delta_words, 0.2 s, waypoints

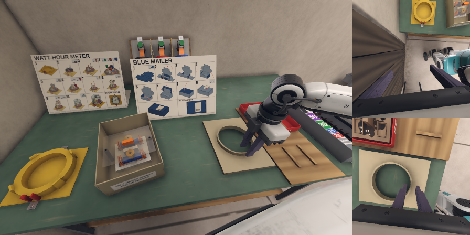R 268 431 275, 0 100 0, 15 0 -99, 30. L -499 79 -192, 0 100 0, 94 0 34, 128. Base. Head -20 44. Camera 492, 0 69 72, 100 0 0

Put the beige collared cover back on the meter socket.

R right 2 down 2 tipaway 0 L right 0 B500500500
